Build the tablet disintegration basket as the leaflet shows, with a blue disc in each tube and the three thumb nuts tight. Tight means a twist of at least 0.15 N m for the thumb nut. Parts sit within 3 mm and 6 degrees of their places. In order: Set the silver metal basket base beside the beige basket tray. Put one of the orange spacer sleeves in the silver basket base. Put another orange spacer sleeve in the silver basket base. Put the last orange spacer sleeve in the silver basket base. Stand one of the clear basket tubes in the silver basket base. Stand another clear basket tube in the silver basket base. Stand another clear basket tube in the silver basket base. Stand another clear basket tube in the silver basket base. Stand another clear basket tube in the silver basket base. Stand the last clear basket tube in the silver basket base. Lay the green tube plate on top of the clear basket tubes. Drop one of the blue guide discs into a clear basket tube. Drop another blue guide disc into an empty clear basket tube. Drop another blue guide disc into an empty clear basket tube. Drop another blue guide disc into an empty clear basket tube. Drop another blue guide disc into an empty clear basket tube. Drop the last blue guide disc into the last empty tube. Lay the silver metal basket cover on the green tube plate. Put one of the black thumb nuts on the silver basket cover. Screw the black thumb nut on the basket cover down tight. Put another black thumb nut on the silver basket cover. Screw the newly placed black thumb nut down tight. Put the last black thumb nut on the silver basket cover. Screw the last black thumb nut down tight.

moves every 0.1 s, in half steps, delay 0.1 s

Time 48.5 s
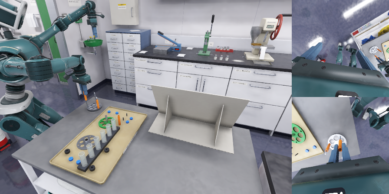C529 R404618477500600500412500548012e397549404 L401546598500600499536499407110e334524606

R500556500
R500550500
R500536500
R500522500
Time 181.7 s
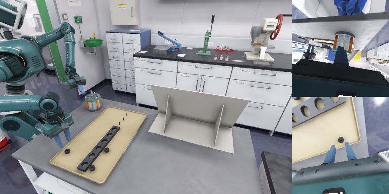C529 R409630384500600500451500413031e336564368 L396626494559551438572501569000e362533566

L507526492493474490500e512586505
L504510498497486495500
hold
hold
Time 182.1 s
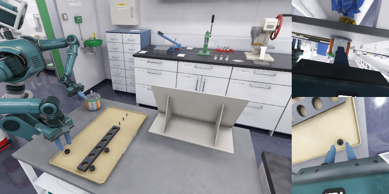C529 R409633383500600500452500412031e336564368 L398632492575543450556500583000e366551566

R500514500
R500528500
R500534500501500502500
R500534500
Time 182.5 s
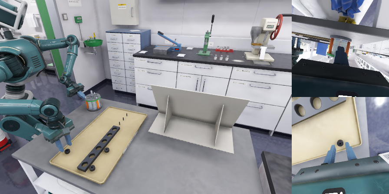C529 R409636383500600500452500412031e336564368 L398632492575542449556500583000e366551566

R500530500
R500524500
R500514500
hold
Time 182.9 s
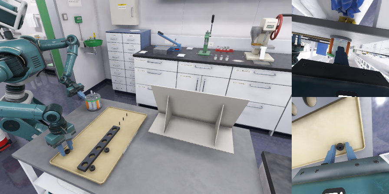C529 R409642383500600500452500412031e339564368 L398632492575542449556500583000e366551566

hold
hold
R500500500500500500487 L508506494e500514504
R500498500 L516510487e500524509
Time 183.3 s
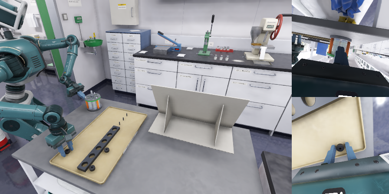C529 R409643383500600500452500412031e339564368 L398633492575542449556500583000e366551566

R500482500 L520512486e499532512
R500464504 L521512485e498538510
R503444523500492500500 L521516485497500499500e497540513
R507432544500484500495 L520516486e497540511
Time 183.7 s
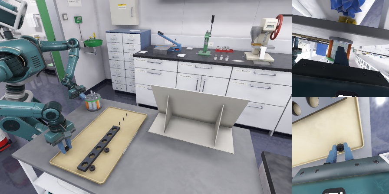C529 R409636385500600500454500411022e337563368 L403636488575542449556500583000e365560569

R511438571500474500500 L512514492500498500500e496536509
R514452589500464500500 L505512497e495530512
R517462599500456500500 L502510499e496522509
R516468602500454500500 L500508500e496518509
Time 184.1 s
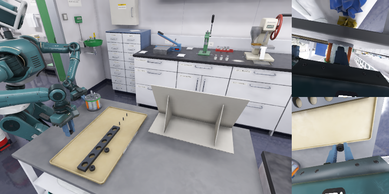C529 R412624403500600500478500403022e344562369 L405639487576542450555500584000e365567571

R515472600501452502500 L500504500e497508508
R514476598501450502500 Le498504505
R513480596500450500500
R514482594502450499500
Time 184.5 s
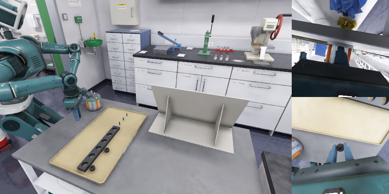C529 R415619424500600499514499401022e359559373 L405639487576542450555500583000e364568572

R514484594502450499500
R514486594500450500500
R514486598501450502500
R515486600501452502500
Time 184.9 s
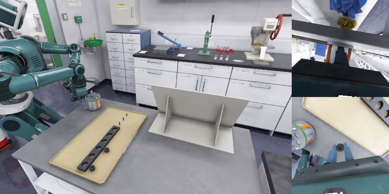C529 R417616444499600499550500413022e376556382 L405639487576542450555500584000e364568572

R515488605502454499500e579480567
R515492605502456499500e573474573
R516494602502460499500e568480575
R515498596500466500500
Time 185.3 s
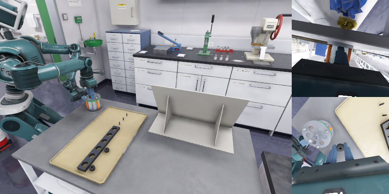C529 R421614467500600499575500434022e392551397 L405639487576542450555500584000e364568572

R509514567500478500500
R506524533502488499500
R503516510
hold
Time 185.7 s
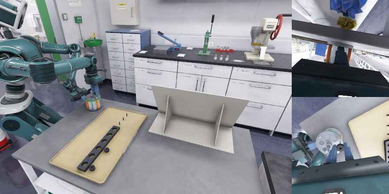C529 R422617476500600500582500443022e398552405 L405639487576542450555500583000e364568572

hold
L500502500
L500506500
L500512500
L500516500
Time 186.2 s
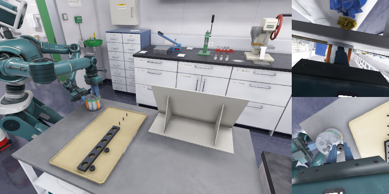C529 R422617476500600500582500443022e398552405 L405639487576541450555500583000e364568572

hold
L498518501
hold
hold
